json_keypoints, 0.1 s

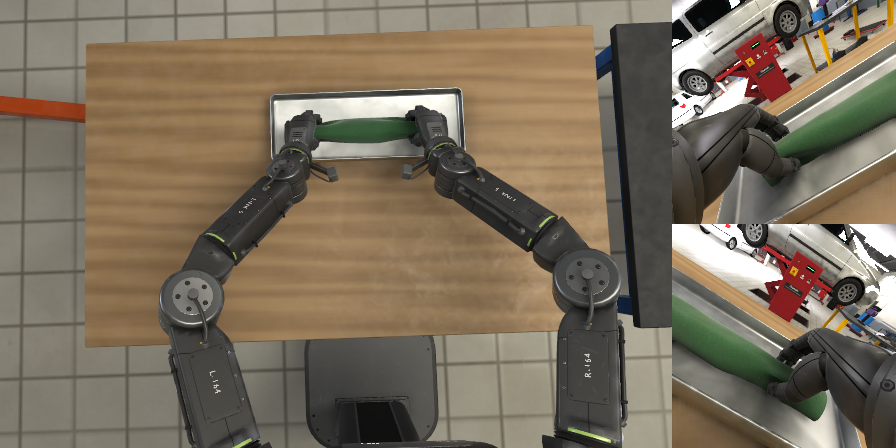R 692 -74 888, 21 23 -95, 98 0 21, 25, tips 12 20 105, 20 57 106, 5 57 106, -9 36 47, -18 35 43. L 691 133 887, 20 -22 -95, -98 0 -21, 22, tips 13 -20 105, 20 -56 106, 6 -55 106, -9 -36 47, -18 -35 43. Base. Camera 408 92 1939, 8 0 -100, -3 -100 -1
{"right": {"points": [667.0, -100.9, 1002.4, 669.9, -73.6, 883.5, 713.6, -73.6, 893.0], "thumb": [12.4, 19.8, 104.8], "index": [20.0, 57.5, 106.2], "middle": [5.2, 56.6, 105.9], "ring": [-8.6, 36.2, 47.1], "little": [-18.3, 35.1, 42.8]}, "left": {"points": [666.4, 160.1, 1001.9, 669.8, 133.3, 883.1, 711.4, 133.5, 891.8], "thumb": [12.6, -20.4, 105.0], "index": [20.0, -55.7, 105.8], "middle": [5.6, -55.3, 105.6], "ring": [-8.5, -35.9, 47.2], "little": [-18.3, -35.2, 42.8]}, "base": [0.0, 0.0, 0.000]}

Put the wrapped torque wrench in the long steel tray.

{"right": {"points": [667.6, -100.5, 1002.2, 663.1, -73.3, 881.6, 721.9, -73.3, 894.5], "thumb": [12.4, 10.4, 104.7], "index": [20.0, 69.1, 105.6], "middle": [5.2, 69.3, 105.4], "ring": [-8.6, 34.2, 53.7], "little": [-17.3, 33.1, 47.9]}, "left": {"points": [667.3, 160.2, 1002.3, 661.5, 133.5, 881.6, 721.3, 133.8, 894.1], "thumb": [12.6, -10.0, 104.9], "index": [20.1, -69.4, 105.7], "middle": [5.6, -69.5, 105.6], "ring": [-8.5, -34.3, 52.8], "little": [-17.4, -33.7, 47.2]}}
